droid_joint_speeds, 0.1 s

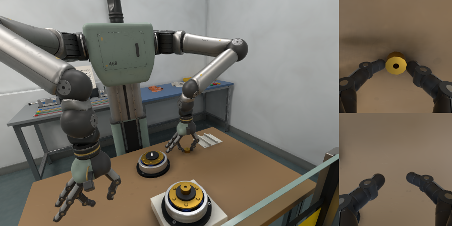R joints 102 27 -127 91 -58 9 -118, 562 -185 116, 0 0 -100, 4 -100 0, 29, tips 0 -24 145, 23 100 131, 0 23 146, -23 102 129. L joints 81 46 -123 127 -60 -28 58, 320 210 22, 1 0 -100, 30 95 0, 28, tips 0 24 145, 23 -99 133, 0 -21 147, -23 -99 133. Torso joints 855. Base. Camera 981 -124 494, -87 33 -36, 38 92 -6

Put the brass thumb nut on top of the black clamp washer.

[0.00, 0.00, 0.00, 0.00, 0.00, 0.00, 0.00, 0.77, 0.000, 0.000, 0.000, 0.000, 0.000, 0.000, 0.000, 0.000, 0.000, 0.000, 0.000, 0.000, 0.00, 0.00, 0.00, 0.00, 0.00, 0.00, 0.00, 0.91, 0.000, -0.041, -0.019, 0.000, 0.010, 0.010, 0.000, 0.102, -0.029, 0.000, 0.016, 0.014, 0.000, 0.000, 0.000, 0.00]
